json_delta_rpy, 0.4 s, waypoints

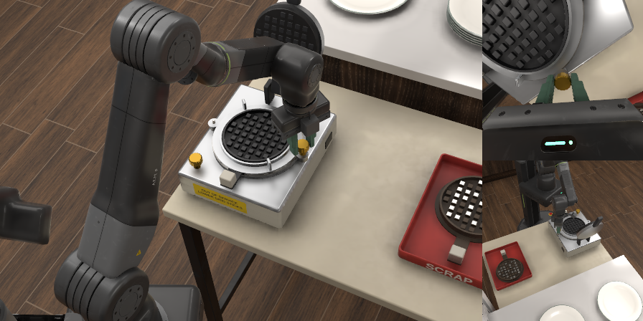R 460 -328 886, 1 0 -100, 54 -84 0, 29. Base. Camera -493 -367 2047, 61 11 -78, 6 -99 -9

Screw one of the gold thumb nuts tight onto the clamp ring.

{"arm": {"position": {"x": -0.9, "y": -1.9, "z": -1.0}, "rotation": {"roll": -0.2, "pitch": 0.5, "yaw": -49.0}, "grip": 0.38}, "base": {"forward": -0.1, "left": -0.1, "turn_left": 0.0}}
